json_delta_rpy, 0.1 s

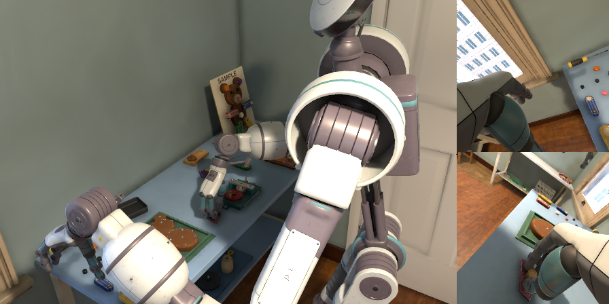R 488 -174 30, 1 1 -100, 29 96 1, 12, tips 21 40 153, 34 73 155, 9 72 155. L 624 397 241, 0 0 -100, -100 0 0, 119, tips 21 13 152, 30 -130 154, 6 -130 154. Base. Camera -65 1046 1045, 32 -81 -50, -94 -34 -4

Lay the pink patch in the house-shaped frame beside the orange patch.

{"right": {"position": {"x": 0.5, "y": -1.3, "z": 12.1}, "grip": 0.00, "thumb": {"thumb_x": 0.0, "thumb_y": 3.1, "thumb_z": -1.7}, "index": {"index_x": 0.2, "index_y": -2.0, "index_z": -0.8}, "middle": {"middle_x": 0.0, "middle_y": -1.8, "middle_z": -1.7}}}
